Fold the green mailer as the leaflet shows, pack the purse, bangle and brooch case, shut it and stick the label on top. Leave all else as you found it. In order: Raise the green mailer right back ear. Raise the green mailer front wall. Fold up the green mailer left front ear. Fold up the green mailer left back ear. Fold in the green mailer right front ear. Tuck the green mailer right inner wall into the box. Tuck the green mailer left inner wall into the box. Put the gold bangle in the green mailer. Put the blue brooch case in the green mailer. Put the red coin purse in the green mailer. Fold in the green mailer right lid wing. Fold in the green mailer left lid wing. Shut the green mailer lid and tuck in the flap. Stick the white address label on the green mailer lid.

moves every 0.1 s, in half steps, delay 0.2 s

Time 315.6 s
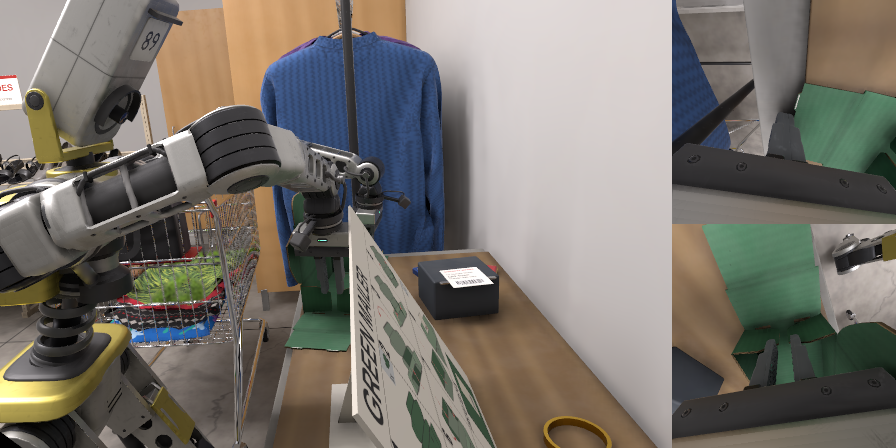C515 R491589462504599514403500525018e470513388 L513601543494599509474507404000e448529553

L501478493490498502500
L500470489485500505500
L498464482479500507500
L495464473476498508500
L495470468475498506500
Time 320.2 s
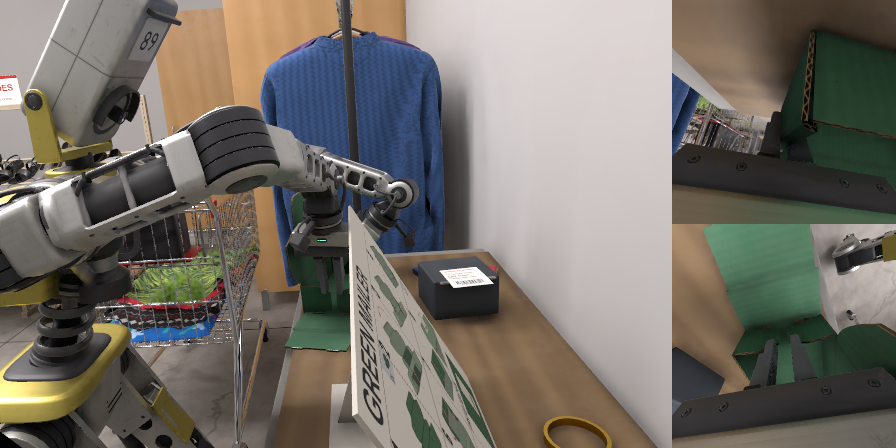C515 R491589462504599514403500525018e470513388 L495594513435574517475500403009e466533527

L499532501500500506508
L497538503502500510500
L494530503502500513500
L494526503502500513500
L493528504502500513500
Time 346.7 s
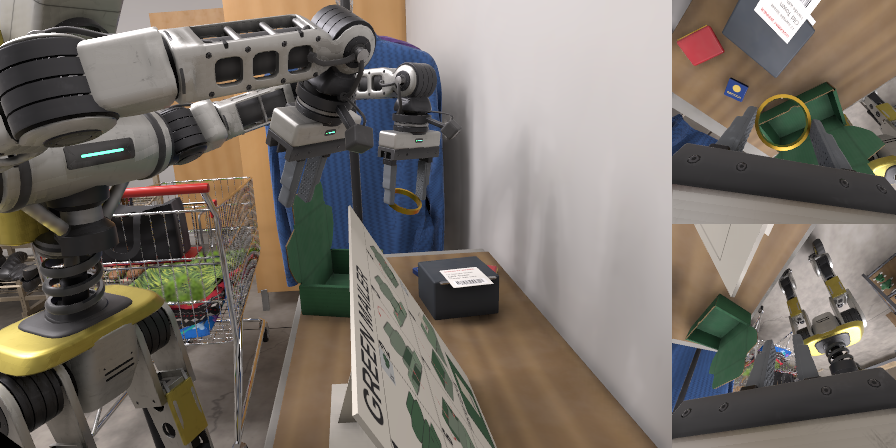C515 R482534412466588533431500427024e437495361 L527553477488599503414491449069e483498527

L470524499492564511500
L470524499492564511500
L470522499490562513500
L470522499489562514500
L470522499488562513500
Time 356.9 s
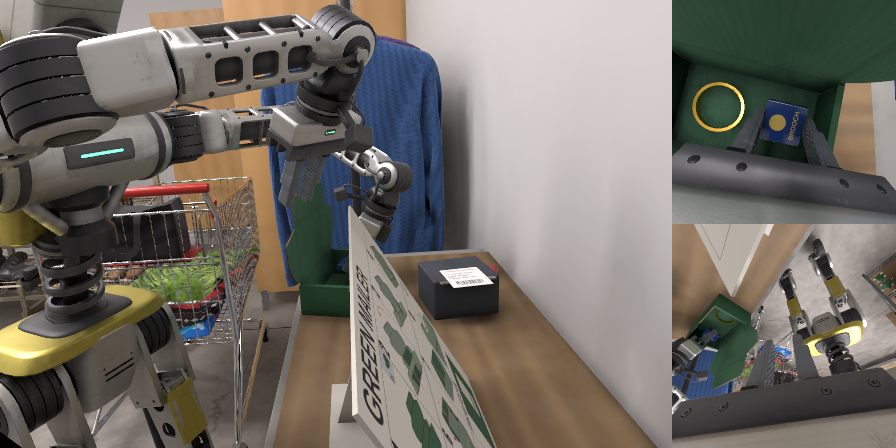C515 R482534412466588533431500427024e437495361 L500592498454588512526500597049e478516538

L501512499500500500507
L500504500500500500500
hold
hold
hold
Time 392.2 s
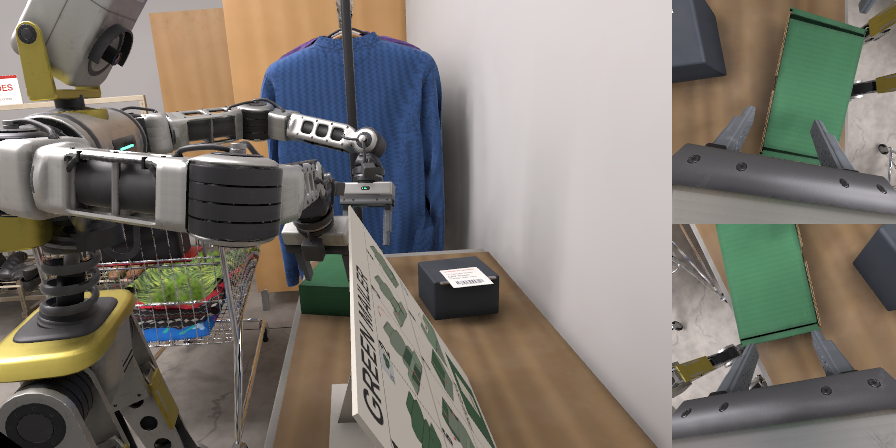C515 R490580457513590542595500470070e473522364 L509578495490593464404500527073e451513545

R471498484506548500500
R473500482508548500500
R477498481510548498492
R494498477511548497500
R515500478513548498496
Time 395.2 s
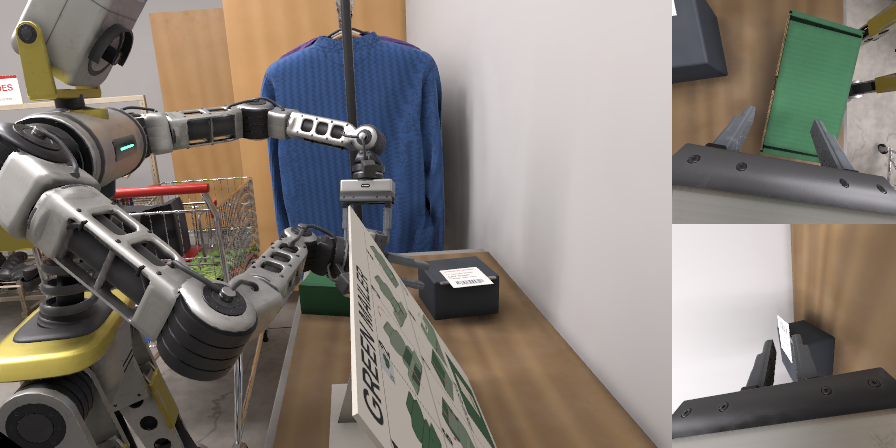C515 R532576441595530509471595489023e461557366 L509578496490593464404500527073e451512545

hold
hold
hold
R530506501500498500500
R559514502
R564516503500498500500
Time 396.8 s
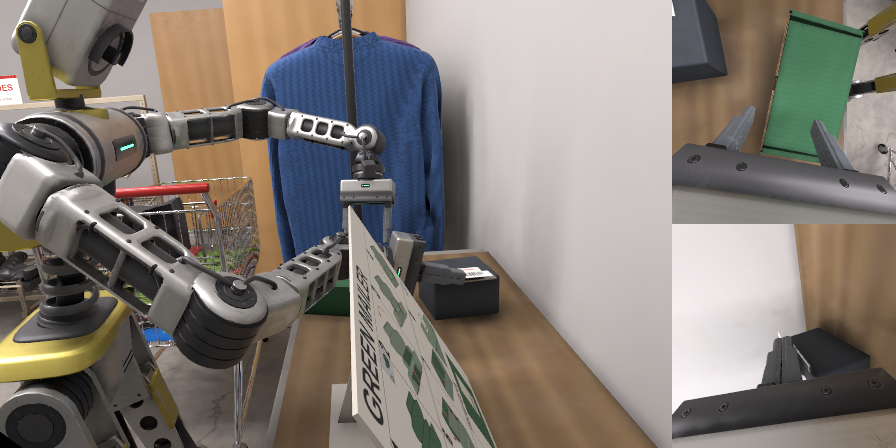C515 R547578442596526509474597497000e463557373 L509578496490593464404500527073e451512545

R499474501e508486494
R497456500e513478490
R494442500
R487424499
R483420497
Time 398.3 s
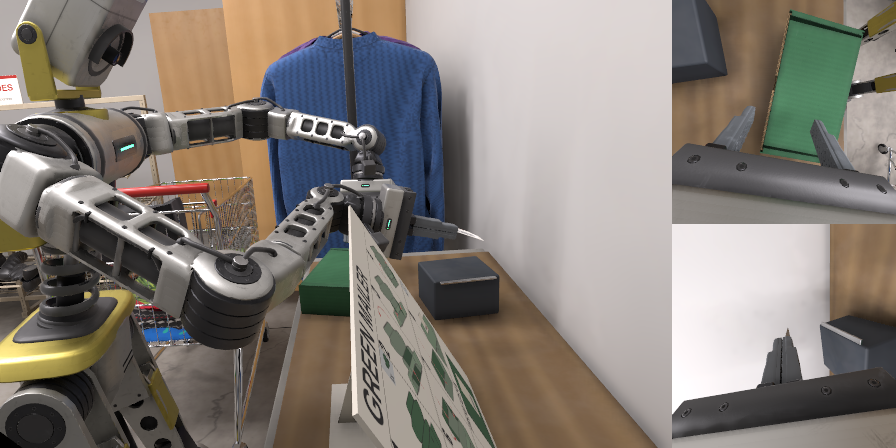C515 R543558442596526510474596496000e466550369 L509578496490593464404500527071e451513545

R465506528485472505500 L487498496509486503494
R465506528485472505500 L483496497509480503500
R464506529486470503500 L479494496511476503493
R464504529486470500500 L474494495514474503500
R465506528487470499500e503478483 L473494493516472504491
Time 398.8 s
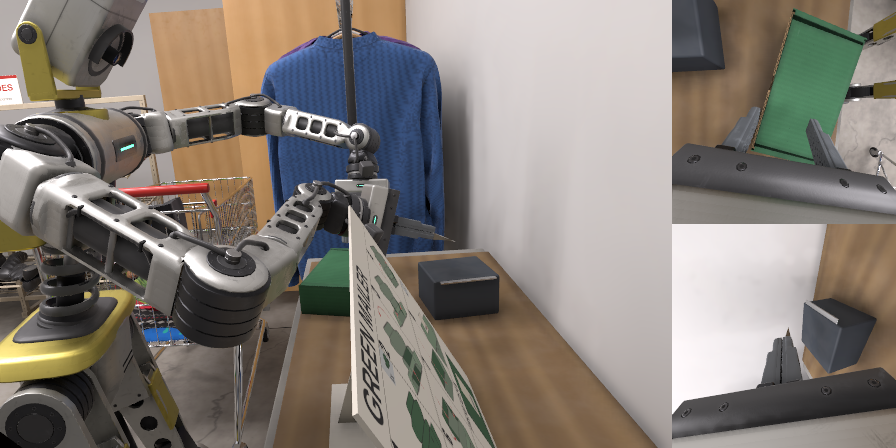C515 R534560449590534529473593476000e466546364 L507577495492595468401497516062e449510547

R465506528489470497500 L472494492516470504500
R464504529487470496500 L470492493517468503491
R464504529489470495500 L467492494518466504500
R465502528490468493500 L466492492518466504490
R464504526491468492500 L466492492520466505500e503466486
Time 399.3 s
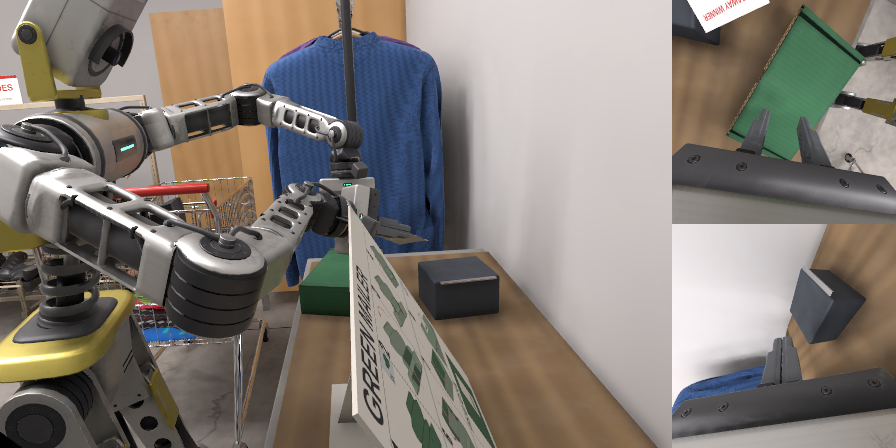C515 R525561457580537548483589458000e467541360 L499575493497598481401495489037e447503548

R462504528493470490500 L466490492518466504492e504464482
R462504528494470489500 L467492494518466504500
R464504529494470489500 L467494494513472504492
R465502528496470487500 L470492491507484504500
R462502528495470485500 L474492492504494501497
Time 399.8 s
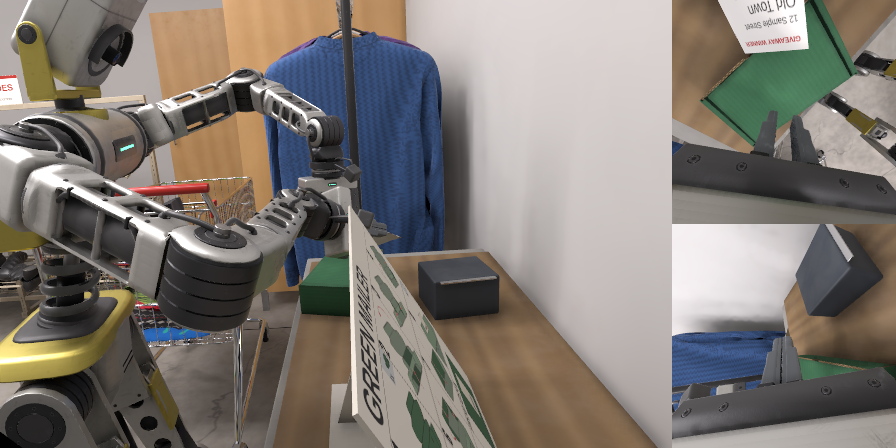C515 R515562465566536566504586449000e466539357 L490573491497600498409497458019e448495545

R464502526497472483500 L477494492
R464502526500472483500 L479496493500500500495
R462502528501472482500 L483496495
R466502523501476484500 L490496496
R473502516501482487500 L494498497
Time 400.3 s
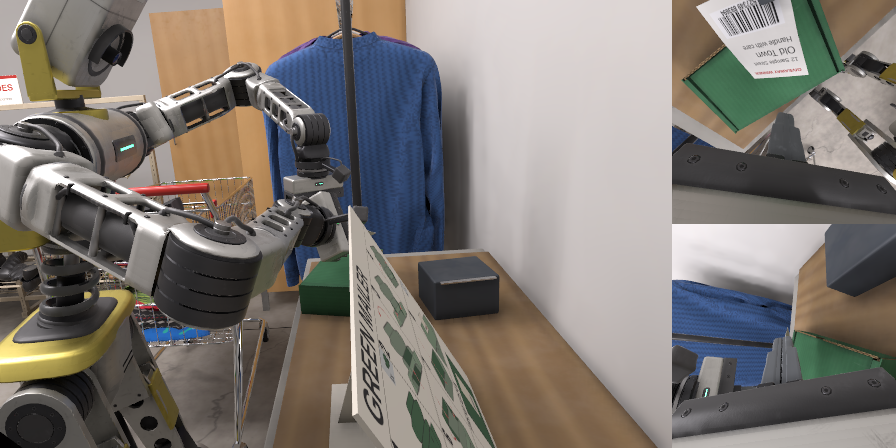C515 R505563472551529581530582451000e466538357 L483571489496600501413497451000e447492545

R485500510503488491500 L496498499
R493500504
hold
hold
hold
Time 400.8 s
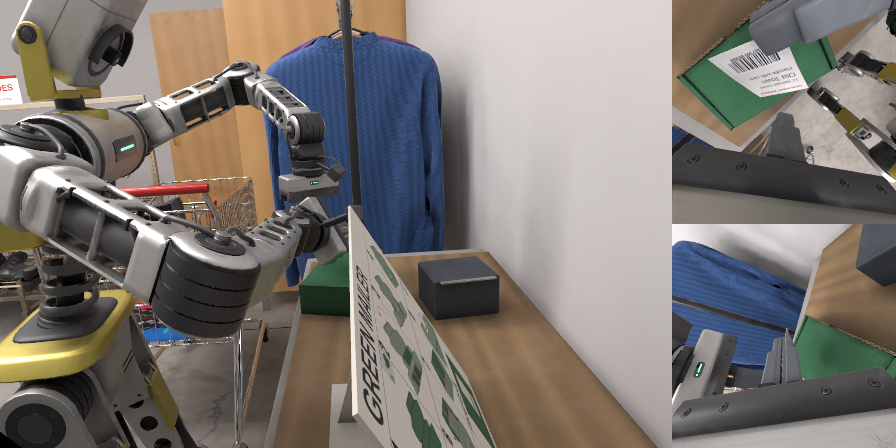C515 R499563476542524588545579458000e465540357 L481571489496600501413497451000e446491545

R501530501 L508514500
R504558504499502499500 L517526500
R509572503 L530536495
R510566498 L539542491
R510558496 L542548488
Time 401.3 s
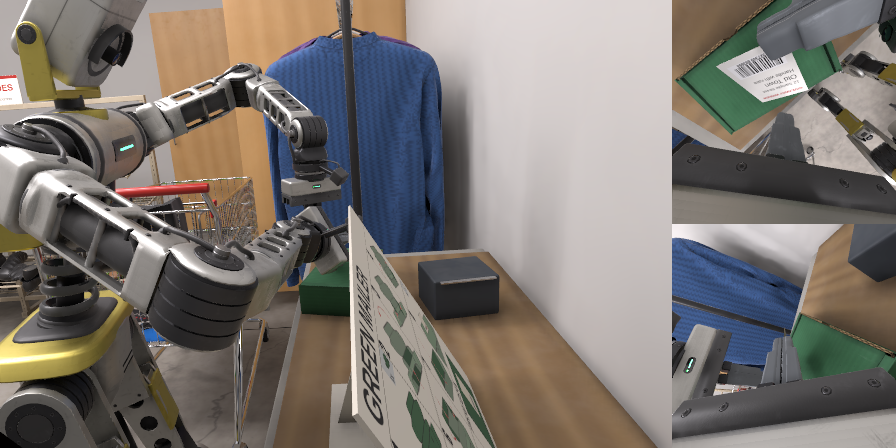C515 R500569476542524587545578457000e464545358 L483573489496600501413497451000e448493544

R508542497 L535550489
R504524499 L521542495
R500508500500500500512 L510530498
R497496503 L501516499
R494490503
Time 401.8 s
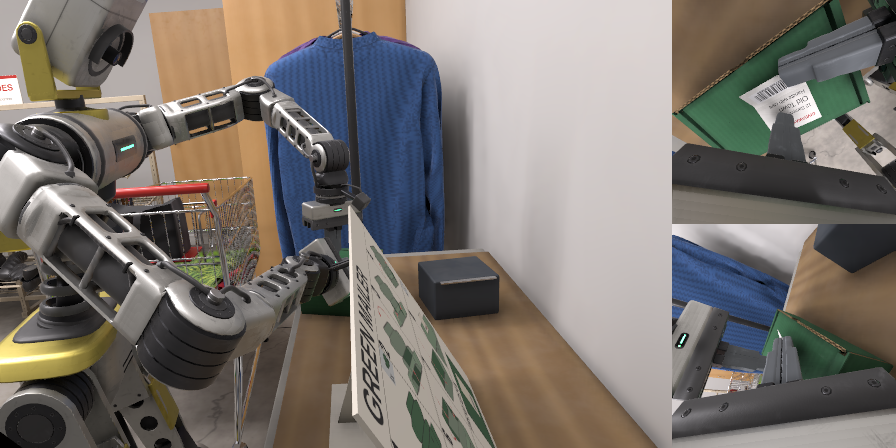C515 R502582476542524587545578457000e459555360 L492585486496600501413497451000e454501538

R491490492
R488496478
R482498464 L500510500
R478492454500500500503 L500508500
R475478445 L500498500e499490499
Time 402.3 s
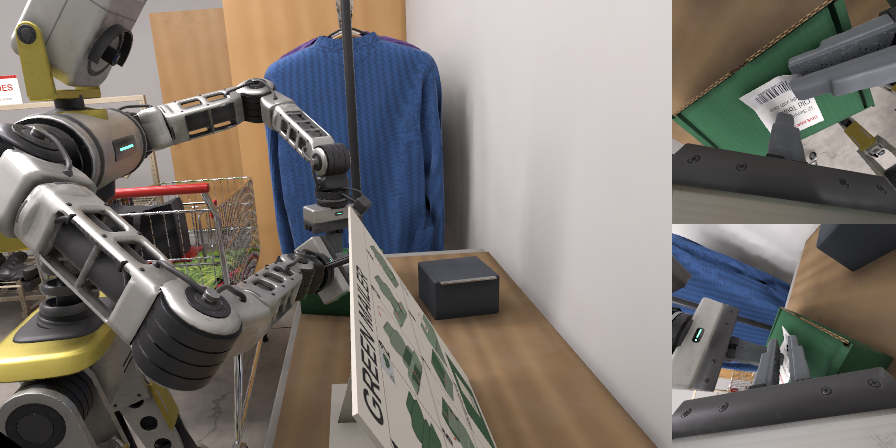C515 R500580474542524587545578457012e458554357 L492586486496600501413498451000e454501538

R476464444501500501525 L499486496
R479452449 L494484477
R481446454500500500527 L488492461
R484444456 L491512469
R485448458500500500513 L497524489
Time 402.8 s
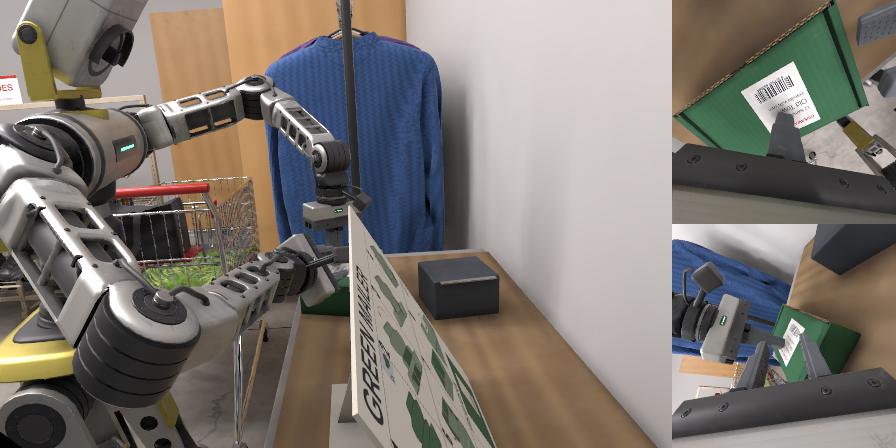C515 R493573460543524587545578457040e452547344 L492584484496600501413497451000e455499536

R488456466 L500518500
R492470476 L499508501
R498484487 L501498501
L504486501
L525486494
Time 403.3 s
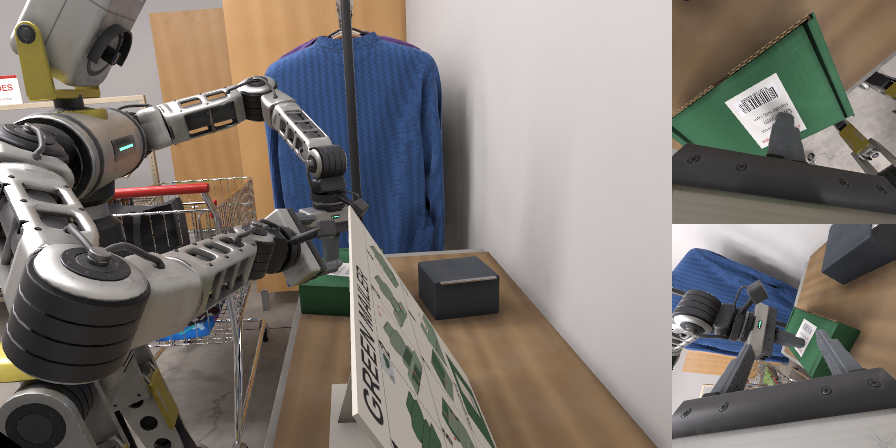C515 R489561450543524587545578457080e447535334 L491586480496600501413498451000e456500534

L545496488
L534514488
L513522496
L500518503
L500508503
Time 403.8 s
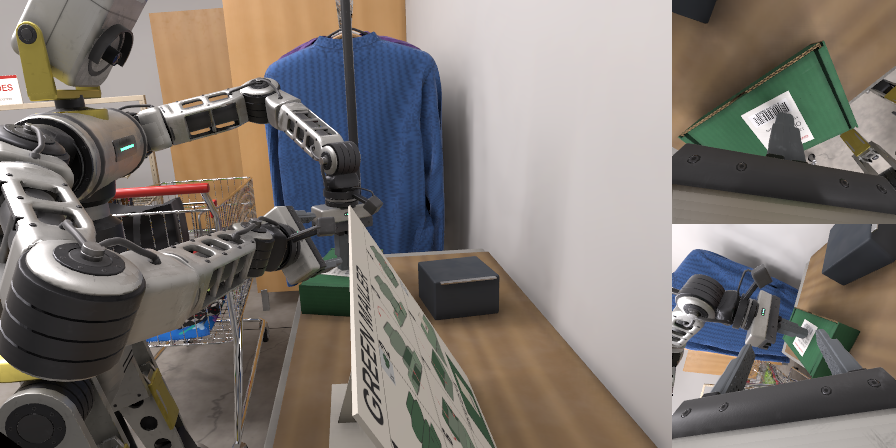C515 R490560450543524587545578457080e447534333 L497585479496600501413497451000e458502530

L500498503
L500486506
L506484523
L512494539
L509512534
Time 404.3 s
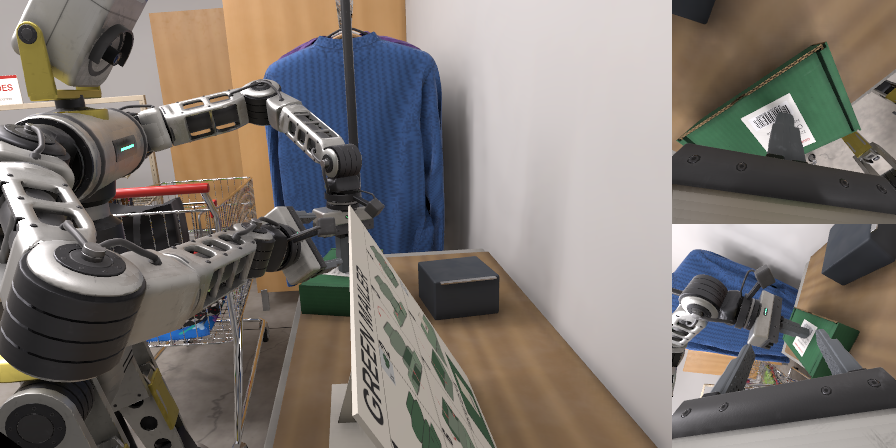C515 R490560450543524587545578457080e447534333 L497585479496600501413497451000e458502530

L502524513
L500518500
hold
hold
hold
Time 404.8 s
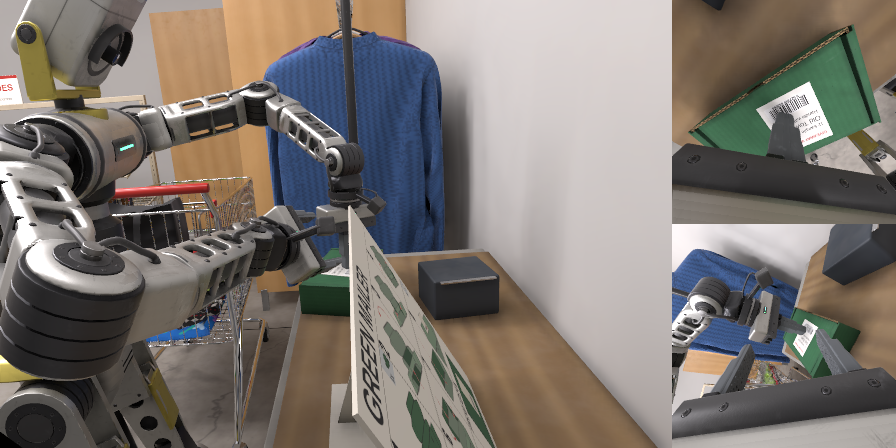C515 R489560450543524587545578457080e447534333 L499586485496600501413498451000e457503533

hold
hold
R503502500
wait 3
L500496497
L500482497
L500464497
L500450500500500500532
L503428500e489460503
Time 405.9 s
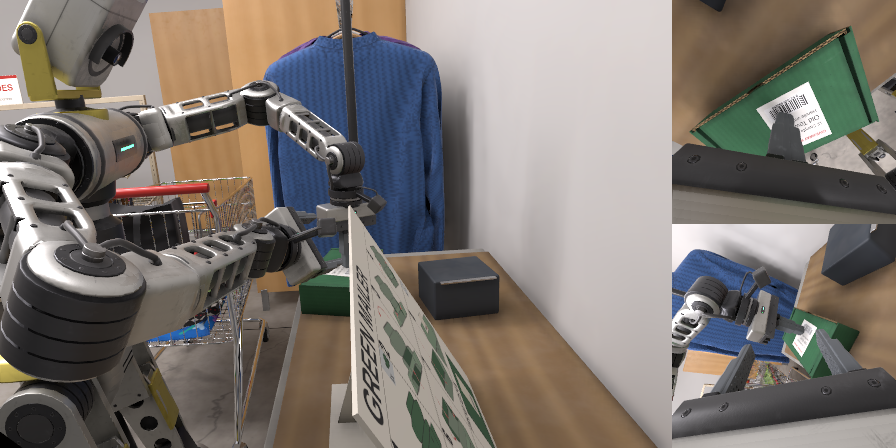C515 R490560450543524587545578457080e447534333 L499585485496600501413497451000e457502534

L503408500500500500540e484448502
L501398499500500500532
L500400500500500500534
L501418501
L500442500
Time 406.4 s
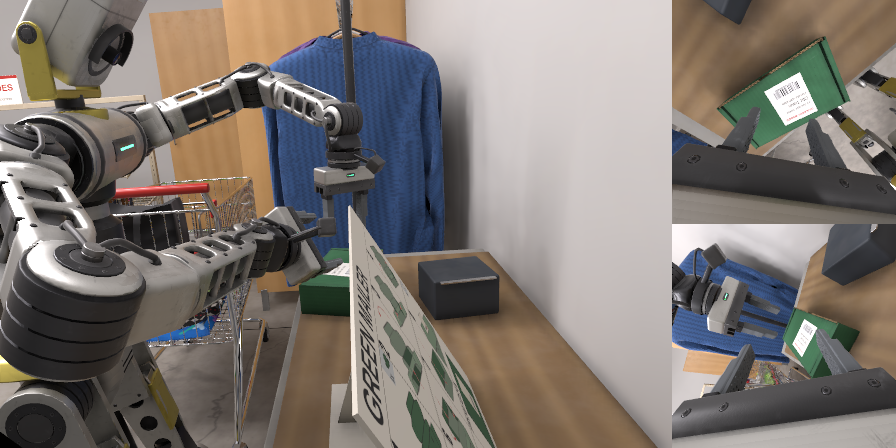C515 R490560450543524587545578457080e447534333 L499565484496600501413497451064e453492535

L501472499
L501490499
hold
hold
L500502500
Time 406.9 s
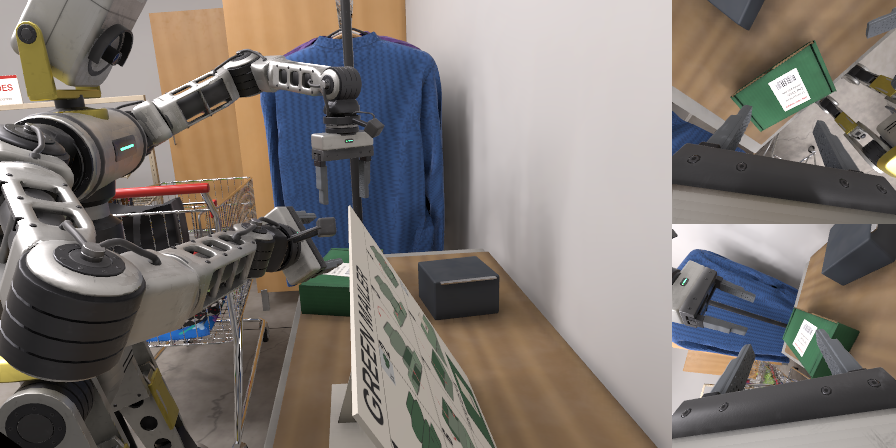C515 R490560450543524587545578457080e447534333 L499551484496600501413497451081e451487534

hold
hold
hold
hold
hold
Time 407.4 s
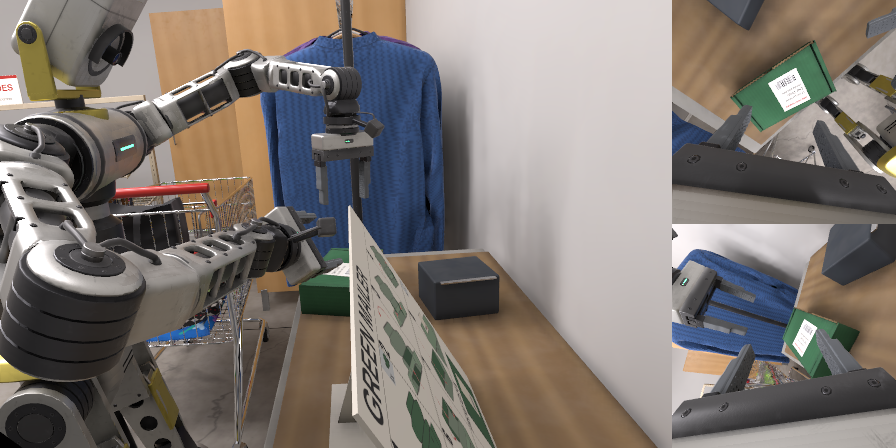C515 R490560450543524587545578457080e447534333 L499551484496600501413497451081e451487534

hold
hold
hold
hold
hold
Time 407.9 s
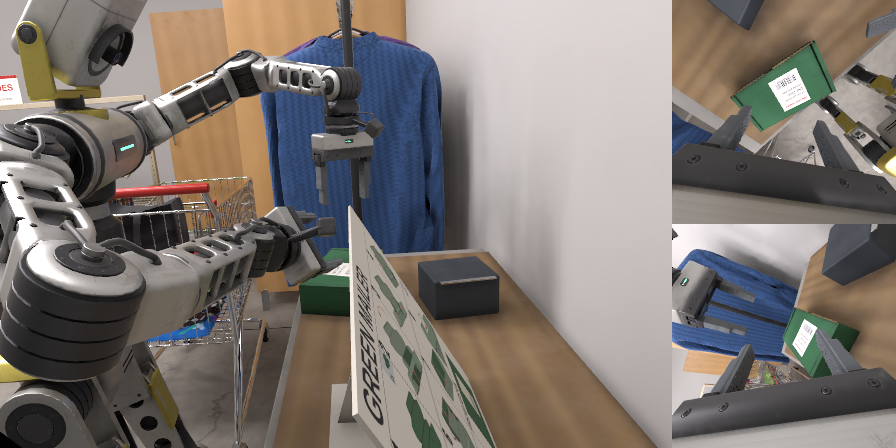C515 R490560450543524587545578457080e447534333 L499551484496600501413497451081e451487534

done
